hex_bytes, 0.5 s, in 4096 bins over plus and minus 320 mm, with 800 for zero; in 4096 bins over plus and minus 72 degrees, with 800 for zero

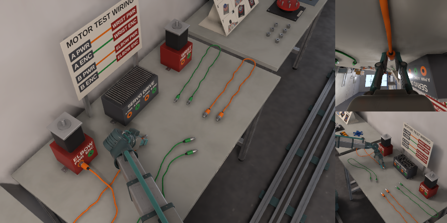R -112 1130 766, 32 78 54, -86 0 51, 19. Base. Camera 1152, 0 77 63, 100 0 0

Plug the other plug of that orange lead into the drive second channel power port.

6777E58386578085ECFFD800800800
